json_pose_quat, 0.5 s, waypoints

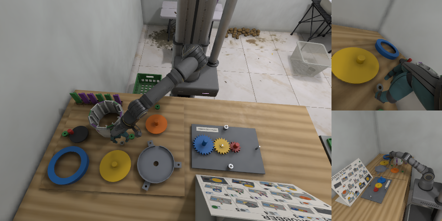R 565 -315 892, 18 4 -98, 22 -98 0, 23, tips 13 15 105, 13 63 105, 5 37 62. Base. Camera 830 -87 1621, -53 -4 -85, -8 100 0
{"arm": {"position": [0.565, -0.315, 0.892], "rotation": [0.010, -0.990, -0.108, -0.095], "gripper": 0.023, "thumb": [0.013, 0.015, 0.105], "index": [0.013, 0.063, 0.105], "middle": [0.005, 0.037, 0.062]}, "base": [0.000, 0.000, 0.000]}

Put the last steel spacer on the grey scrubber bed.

{"arm": {"position": [0.564, -0.315, 0.868], "rotation": [0.012, -0.990, -0.108, -0.094], "thumb": [0.014, 0.015, 0.105]}}
